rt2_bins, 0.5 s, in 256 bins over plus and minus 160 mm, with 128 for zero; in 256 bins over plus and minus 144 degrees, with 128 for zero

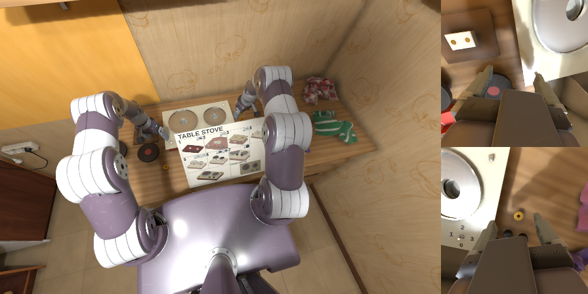R 583 -276 89, 24 5 -97, 44 -90 6, 81. L 525 191 88, 0 -15 -99, -37 -92 14, 90. Base. Camera 7 -15 831, 46 -11 -88, -23 -97 0

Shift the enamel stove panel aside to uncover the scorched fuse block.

0 128 140 119 123 128 169 11 160 130 122 130 120 83 11 128 128 128
